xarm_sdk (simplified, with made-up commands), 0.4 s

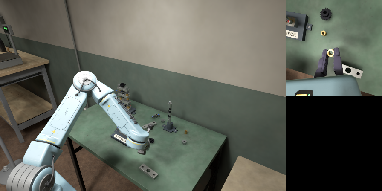R 528 -114 77, 53 22 -82, 39 -92 0, 15. Base. Camera -26 -592 767, 67 58 -47, 63 -77 -5
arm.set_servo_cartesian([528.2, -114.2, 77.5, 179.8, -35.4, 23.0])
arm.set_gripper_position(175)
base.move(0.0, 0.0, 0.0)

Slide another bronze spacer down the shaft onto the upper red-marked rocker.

arm.set_servo_cartesian([548.2, -43.1, 152.9, 180.3, -35.6, 18.5])
arm.set_gripper_position(6)
base.move(-0.2, 0.0, 0.0)
